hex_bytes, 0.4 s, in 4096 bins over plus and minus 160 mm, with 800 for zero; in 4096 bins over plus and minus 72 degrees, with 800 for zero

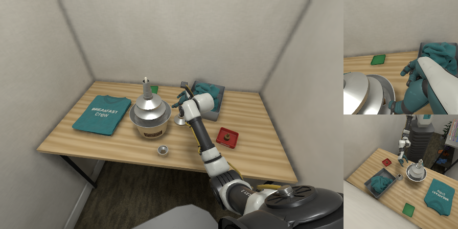R 24 518 601, -66 70 28, 37 -3 93, 42, tips 15 8 124, 14 86 125, 6 43 74, -10 40 66, -21 39 60. Base. Head -23 46. Camera 751, 0 72 70, 100 0 0

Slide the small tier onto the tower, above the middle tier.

4BDA5F9177C17BC86B8ED800800800800800800800800800800800800800800800800800800800800
